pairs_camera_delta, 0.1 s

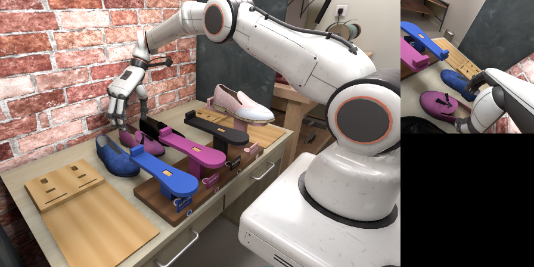R -251 -47 884, 0 87 49, -58 40 -71, 80, tips 21 16 177, 33 117 178, 9 117 178, -14 57 94, -30 56 84. Base. Camera 495, 0 -88 -48

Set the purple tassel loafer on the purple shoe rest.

position x=+1 y=+18 z=+9 rotation rx=-0.5 ry=+0.3 rz=-0.6 grip=+1 thumb thumb_x=+0 thumb_y=+0 thumb_z=+0 index index_x=+0 index_y=+0 index_z=+0 middle middle_x=+0 middle_y=+0 middle_z=+0 ring ring_x=+0 ring_y=+0 ring_z=+0 little little_x=+0 little_y=+1 little_z=+0 | base forward=+0 left=+0 turn_left=+0.0
